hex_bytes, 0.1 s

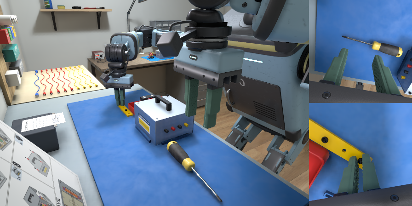R -148 336 771, 0 100 0, -97 0 23, 8. L 81 166 321, 0 100 0, -49 0 87, 40. Base. Camera 365, 0 40 92, 100 1 0

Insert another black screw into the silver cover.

8008007CF800800800FFF800800800800800800A1F800800800
